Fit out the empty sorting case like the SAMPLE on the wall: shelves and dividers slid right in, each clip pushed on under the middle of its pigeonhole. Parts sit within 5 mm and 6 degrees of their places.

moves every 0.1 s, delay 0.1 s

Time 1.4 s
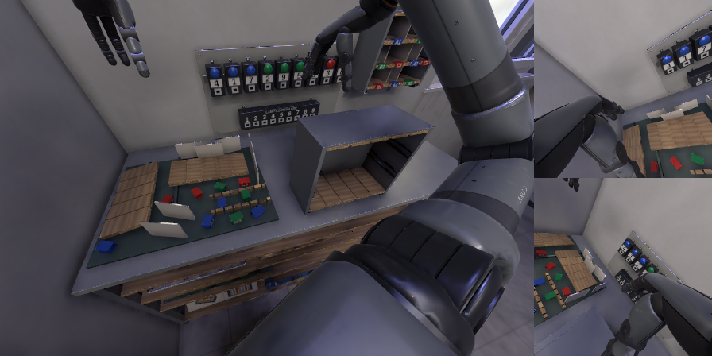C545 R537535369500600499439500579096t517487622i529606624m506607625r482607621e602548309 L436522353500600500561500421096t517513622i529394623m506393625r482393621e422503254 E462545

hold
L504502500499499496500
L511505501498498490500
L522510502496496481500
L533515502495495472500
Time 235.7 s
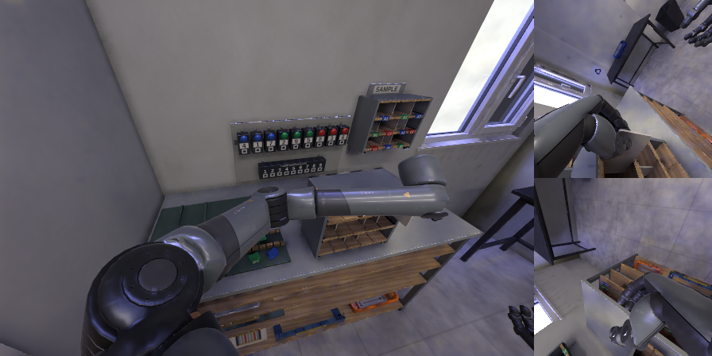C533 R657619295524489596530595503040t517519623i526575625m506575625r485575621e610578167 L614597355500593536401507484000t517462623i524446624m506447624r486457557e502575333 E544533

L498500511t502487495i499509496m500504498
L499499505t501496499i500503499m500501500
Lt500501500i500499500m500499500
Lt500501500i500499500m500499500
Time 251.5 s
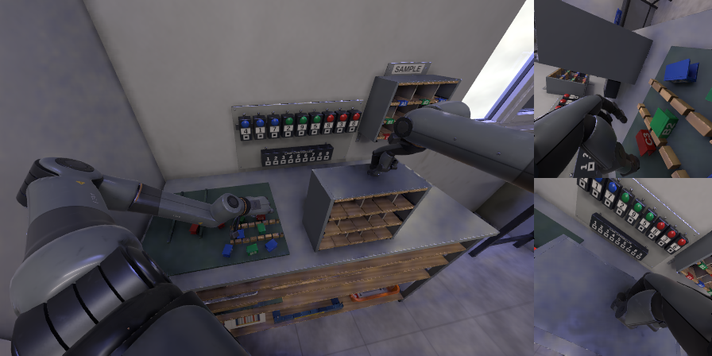C538 R589588362500598479494521598000t538563602i525542565m506540565r487537559e595532258 L494642375497581558403511480037t517490624i527418625m506456575r487459567e405554314 E537538

R500511499 L500501500t500499500
R500512499e500501500
R500513500
R501512501 Lt500498500i500504500
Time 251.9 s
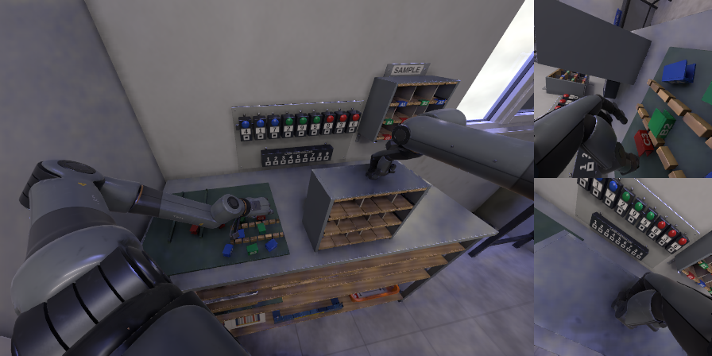C538 R589591362499598480494519598000t537565599i525543564m506540565r487537559e596533259 L494642376497581559403511480036t517490624i527419625m506456575r487459567e405555315 E537538

Lt500490499i499512498m500501498r500500498
Lt500500499i500501500m500501500r500501500
Rt499500503 Lt500501500i500496500m500500501
Rt499500504 Lr500500501
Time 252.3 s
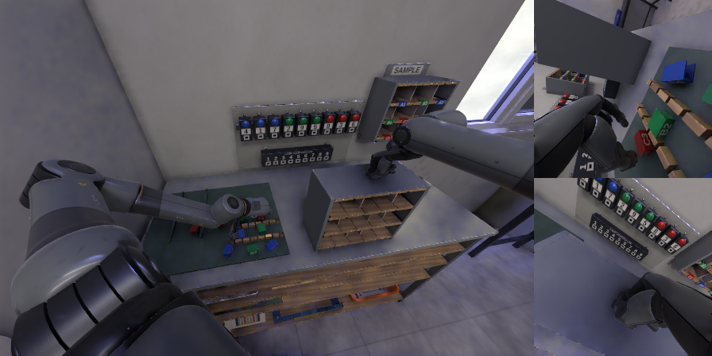C538 R589591362499598481494519598000t537565598i525543564m506540565r487537559e597533259 L494642376497581559403511480028t517485623i526425625m506457574r487460566e405555315 E537538

hold
Rt499499505i500501500
L501502504i500499500
Rt498499506 L502503505
R501512502497500499500t498498506
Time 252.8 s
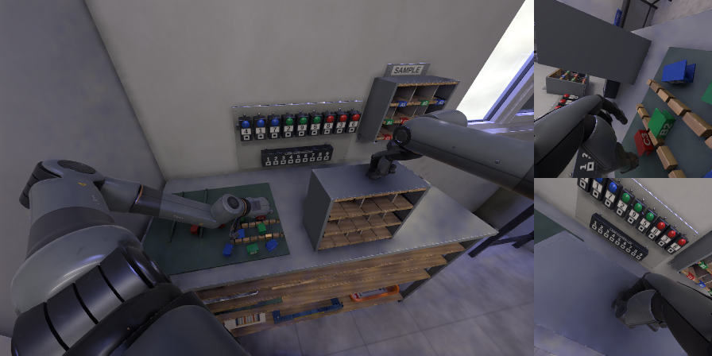C538 R589591362499598481494519598000t537565599i525544564m506540565r487537559e597533259 L494642376497581559403511480034t517488624i527420625m506456575r487460567e405556315 E537538

Rt498498507
Rt499497507 L501502503
hold
R501514501t499497507
R501516499t499496507
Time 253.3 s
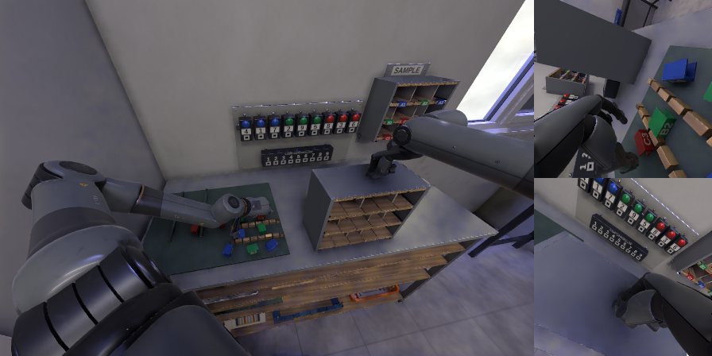C538 R589591363499598482494518598000t537565600i525544564m506540565r487537559e597533259 L495643377497581559403511480034t517488624i527419625m506456575r487460567e406556316 E537538

R501519497t499496508
R501520498t499495508i500501500
R501521498t499494509
R501523499t499493510
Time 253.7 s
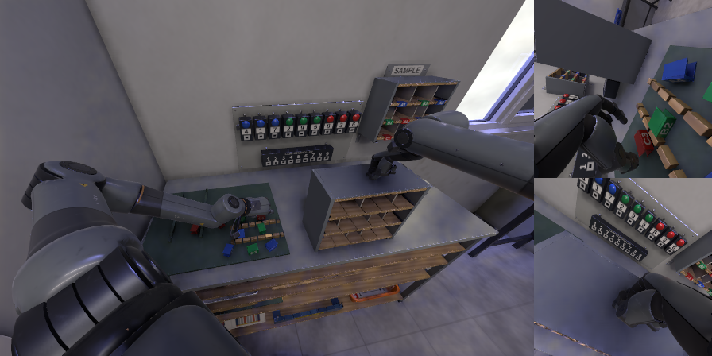C538 R590591362499599483494517598000t537567599i525545564m506540565r487537559e598533258 L495643377497581559403512480034t517488624i527419625m506456575r487460567e406556316 E537538

R501523499t499492510i500500501
Rt499491511
Rt499490511
Ri500500501
Rt499489512
R501523499t499488512 L502503503
R501524499 L502506504
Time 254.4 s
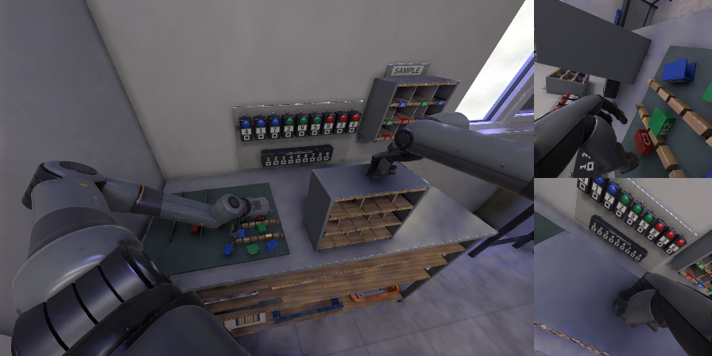C538 R590591362498599483494517598000t537567598i525546564m506540565r487537559e599533258 L495643377497581559403512480034t517488624i527419625m506456575r487460567e406556316 E537538

R501525499t499487513 L502511505
Rt499487513 L502515506
Rt499486514i500501501 L503518508
Rt499485514 L502519509
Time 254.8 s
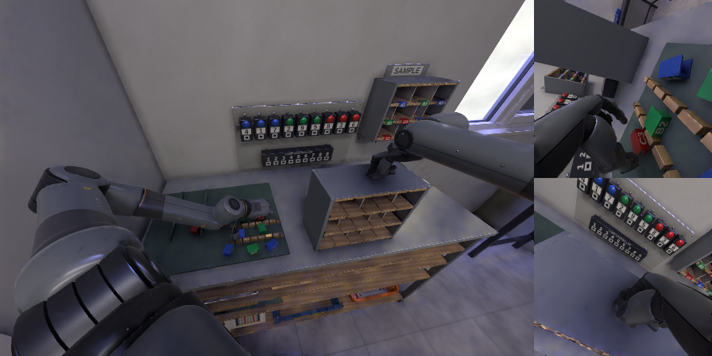C538 R590591362498599484494516598000t537567598i525546564m506540565r487537559e599533258 L495646378498581559403512480034t517488624i527419625m506456575r487460567e406560316 E537538

L502517509
Rt499484514 L502512508
Rt499484515 L502508506
Rt499484515 L502505504499499500500
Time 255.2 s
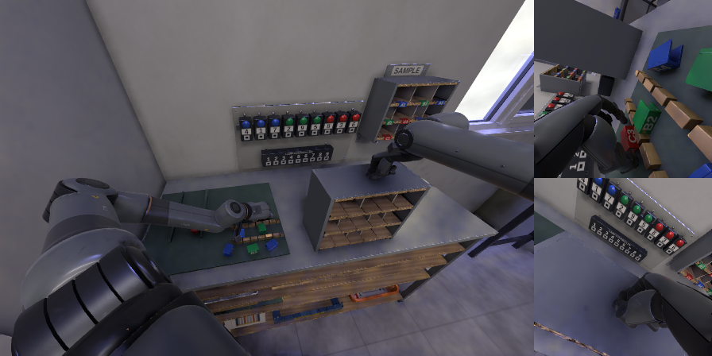C538 R590591362498599484494516598000t537566598i525547564m506540565r487537559e599533258 L495652380498581559403512480034t517488624i527419625m506456575r487460567e407567316 E537538

Rt499484515 L502504503
Rt499483515 L502502503500500500500
L502502503t500496500i500504500
Rt499483516 Lt500495500i499505500
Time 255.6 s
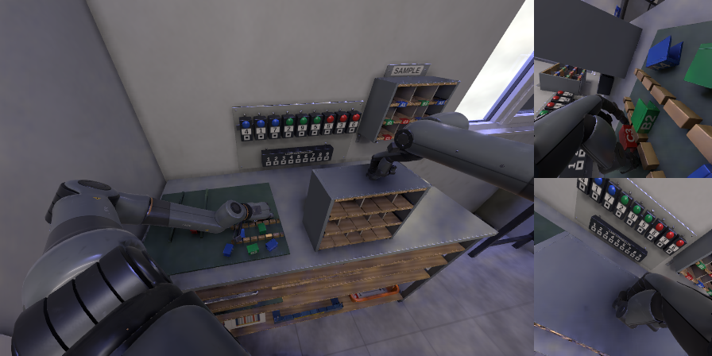C538 R590591362498599484494516598000t536566598i525547564m506540565r487537559e599533258 L495653380497581559403512479034t517488624i527419625m506456575r487460567e407568316 E537538

Rt499482516
Lt500496500i499505500
Lt500496500i499505500
Lt500496500i499505500
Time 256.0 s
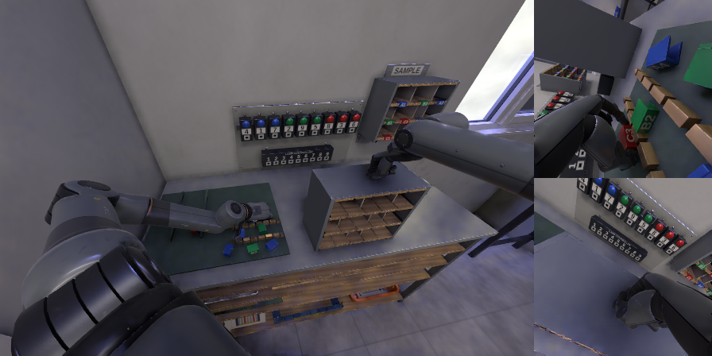C538 R590591362498599484494516598000t536566599i525547564m506540565r487537559e599533258 L495653380497581559403512479027t517483624i526425625m506456575r487460567e407568316 E537538

Rt500481516 Lt500496500i500505500
Lt500500499i500501500
Lt501496499i500504499m500500499r500500499
Lt501493499i500506499m500500497r500500497
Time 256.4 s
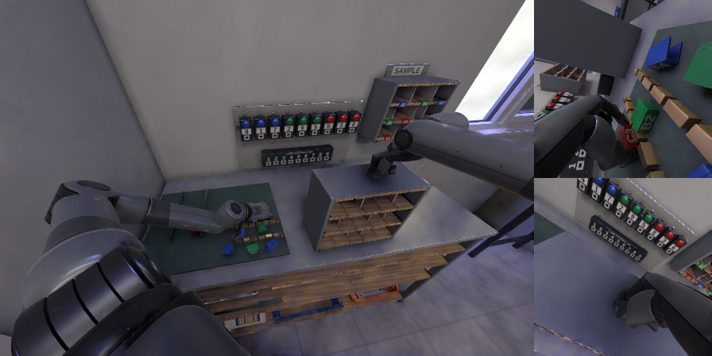C538 R590591362498599484494516598000t536566599i525547564m506540565r487537559e599533258 L495653380497581559403512479022t517481624i526429625m506456575r487460567e407568316 E537538

Rt500482516i500500501
Lt500493499i499506499m500500497r500500497
Lm500500497r500500497
Lm500500497
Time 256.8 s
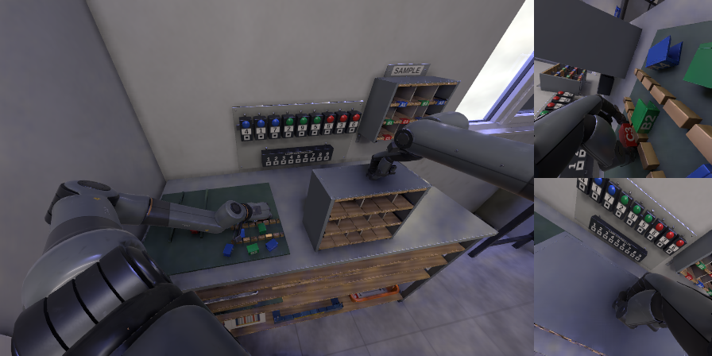C538 R590591363498599484494516598000t536566599i525547565m506540565r487537559e599533258 L495653380497581559403512479018t517478623i526431625m506456572r487459563e407568316 E537538

Li500506499m500500497r500500497
Lm500500497r500500497
hold
L503503503m500500497r500499498
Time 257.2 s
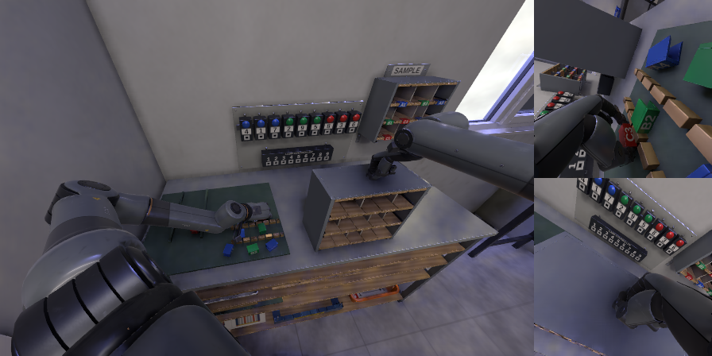C538 R590591363498599484494516598000t536566599i525547565m506540565r487537559e599533258 L495653380497581559403512479018t516478623i525431625m506456568r487459559e407568316 E537538

Rt500483516
hold
hold
Ri500499501 L502495503
Rt501483516 L504488502
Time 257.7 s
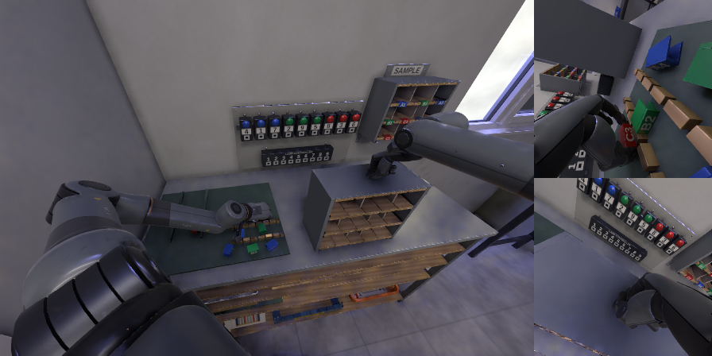C538 R590591363498599484494516598000t536566599i525547565m506540565r487537559e599533258 L495653380497581559403512479018t516478623i525431625m506456565r487458558e407568316 E537538

L513482492
Ri500500501 L522480480
L531485469501500501500
Rt500482516 L537491462
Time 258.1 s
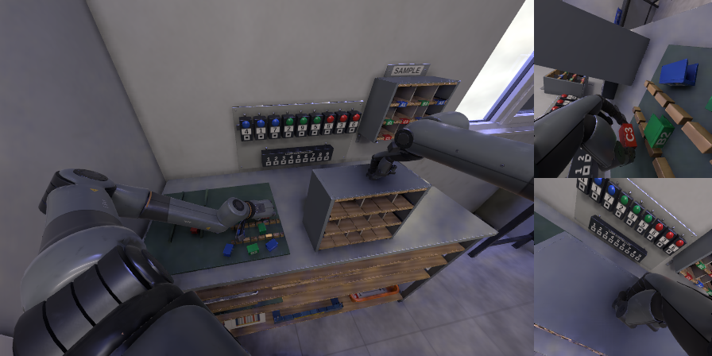C538 R590591363498599484494516599000t537566599i525546565m506540565r487537559e599533258 L500645375498581559403512479018t516478623i525431625m506456565r487458558e408561318 E537538

L539494459500501501500e511515509
L538495458e513521509
L537495456500501500500e516527508
Rt500481516 L536495455500502499500e517531506
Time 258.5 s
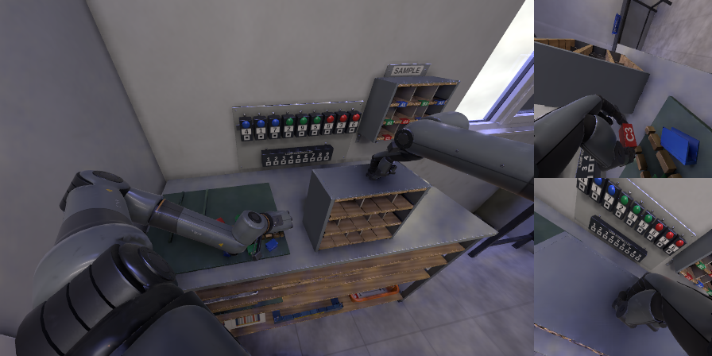C538 R590591363498599484494516599000t537566599i525546565m506540565r487537559e599533258 L515641356497580560403511480018t516478623i525431625m506456565r487458558e412567321 E537538

L535494455500502498500t502493499i500507498r500499500e519534504
L535494457500502498500t502494500i500506499e524537503
L541494463e535541504
L548495472500500499500t501494499e547543505
